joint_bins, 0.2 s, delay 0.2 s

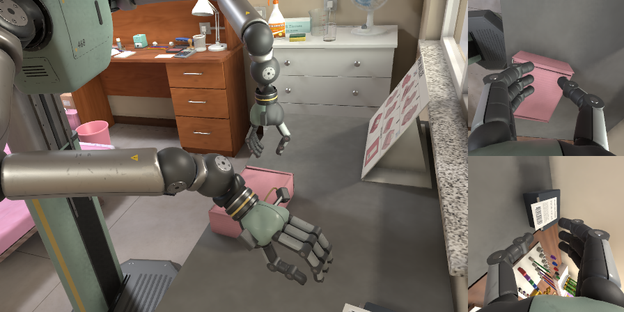R joints 33 61 -49 96 -23 -51 98, 669 -449 929, 71 -29 -65, 60 -25 76, 41, tips 0 -30 145, 23 28 146, 0 29 146, -23 29 146. L joints 93 6 -117 75 -65 9 -27, 567 29 901, -1 0 -100, 99 -13 -1, 39, tips 0 29 145, 23 -28 147, 0 -28 147, -23 -27 146. Torso joints 811. Base. Camera 660 -934 1439, -17 85 -49, 98 14 -10

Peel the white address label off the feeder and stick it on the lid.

124 127 104 123 190 132 97 72 128 131 128 128 125 128 128 125 127 128 125 128 128 128 128 128 128 128 128 79 128 128 128 128 128 128 128 128 128 128 128 128 128 128 128 128
